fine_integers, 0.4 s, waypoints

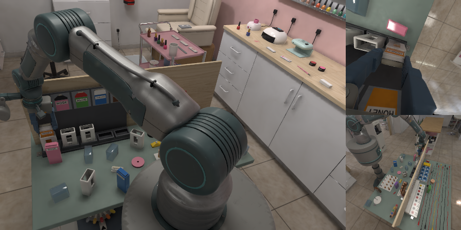R 740 59 150, 8 4 -100, 39 92 7, 49. Base. Camera -98 290 878, 46 -62 -63, -74 -67 12
73980,5909,14968,6080,30093,867,4884,0,0,0

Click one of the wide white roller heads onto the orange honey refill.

74093,5958,14524,6058,30035,698,3914,5,14,3
